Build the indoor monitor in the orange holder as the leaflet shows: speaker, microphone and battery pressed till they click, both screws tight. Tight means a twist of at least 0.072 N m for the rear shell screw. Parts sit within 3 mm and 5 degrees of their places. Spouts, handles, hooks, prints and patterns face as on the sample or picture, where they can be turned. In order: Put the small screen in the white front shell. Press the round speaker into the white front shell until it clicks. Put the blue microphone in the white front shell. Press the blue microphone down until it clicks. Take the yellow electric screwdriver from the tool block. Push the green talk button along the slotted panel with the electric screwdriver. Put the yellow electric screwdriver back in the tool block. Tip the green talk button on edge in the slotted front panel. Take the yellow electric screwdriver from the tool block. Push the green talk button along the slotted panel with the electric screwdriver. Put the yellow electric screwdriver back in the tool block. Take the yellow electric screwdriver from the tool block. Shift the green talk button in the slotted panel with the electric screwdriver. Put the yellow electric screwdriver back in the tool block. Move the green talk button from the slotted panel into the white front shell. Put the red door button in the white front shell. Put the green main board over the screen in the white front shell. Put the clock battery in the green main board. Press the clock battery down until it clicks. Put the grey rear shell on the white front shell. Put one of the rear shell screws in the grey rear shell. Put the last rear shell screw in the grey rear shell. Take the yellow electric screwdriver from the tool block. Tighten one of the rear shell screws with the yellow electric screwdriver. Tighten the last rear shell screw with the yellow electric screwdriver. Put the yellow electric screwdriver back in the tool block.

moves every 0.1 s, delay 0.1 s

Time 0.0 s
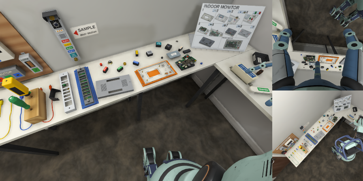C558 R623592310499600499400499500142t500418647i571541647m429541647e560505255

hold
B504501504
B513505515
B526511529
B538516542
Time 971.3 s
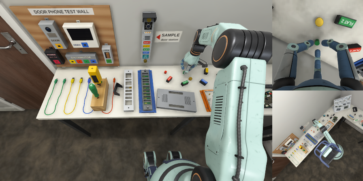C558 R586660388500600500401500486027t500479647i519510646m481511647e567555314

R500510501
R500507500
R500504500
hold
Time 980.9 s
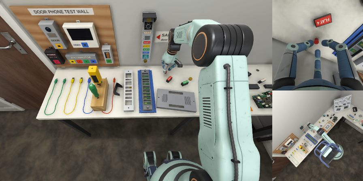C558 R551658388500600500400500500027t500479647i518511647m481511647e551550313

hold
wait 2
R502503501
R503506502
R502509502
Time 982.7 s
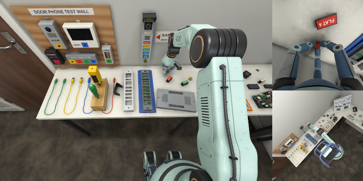C558 R552664389499600500400499500014t500485647i513507648m487508648e551554315

Rt500505497i492495495m508495495
Rm507496496
Ri493496496
hold
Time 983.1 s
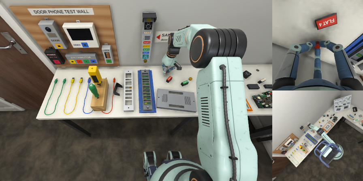C558 R552664389499600500400499500012t500485647i512507647m488507647e551554315

hold
R500496500
R501489500
R502480499
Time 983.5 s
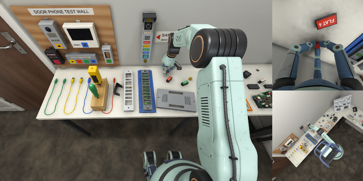C558 R552663389499600500400499500012t500485647i512507647m488507647e551553315

R506474496
R520476488500502500500
R534484480499505500500
R542492476499506500500
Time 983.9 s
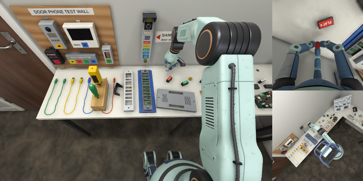C558 R556654386500600501400500501012t500485647i512507646m488507646e554546311

R543498475500505500500
R543501475500505500500
R544500474499506499500
R544500474499506499500
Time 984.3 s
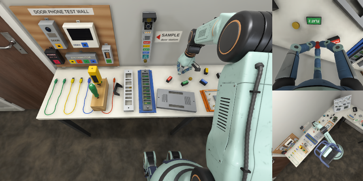C558 R575652375499600501400499509012t500485647i512507646m488507646e562539305

R544500474500506500500
R545500474500506500500
R546500474500505499500
R545500474499505499500
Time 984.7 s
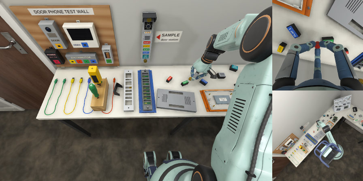C558 R594652364499600501402499519012t500485647i512507646m488507646e570534300

R544500474499506500500
R544500474500506500500
R544500474500506499500
R544500474500506499500
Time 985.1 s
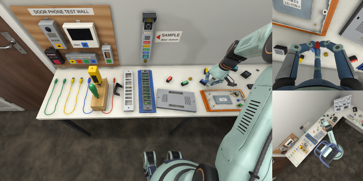C558 R613652352499600500404499527012t500485647i512507646m488507646e579533295

R545500474500505500500
R545500474499505500500
R545500474499506499500
R544500474500506499500
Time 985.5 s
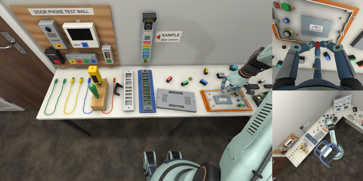C558 R635652339499600500407499536012t500485647i512507646m488507646e590534289

R544500474500506500500
R543502474500505500500
R541505476500505499500
R532512482499504499500
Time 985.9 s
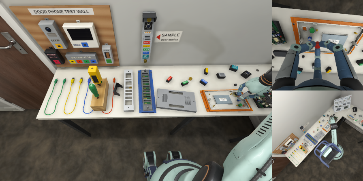C558 R654652328499600501410499544012t500485647i512507646m488507646e600537285

R520520488499503500500
R510519494
R503513498
R500506500
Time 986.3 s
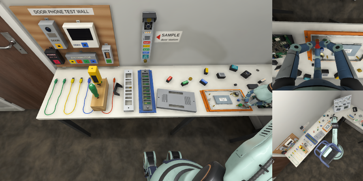C558 R661659323499600500412499547012t500485647i512507646m488507646e606542285

hold
hold
Rt500506497i494496497m506497497
hold
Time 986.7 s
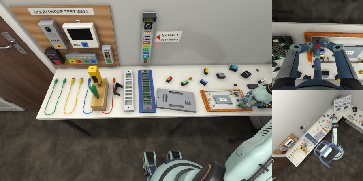C558 R661660323499600500412499547012t500485647i512507646m488507646e606542286

hold
R500502500
R500504500
R500505501
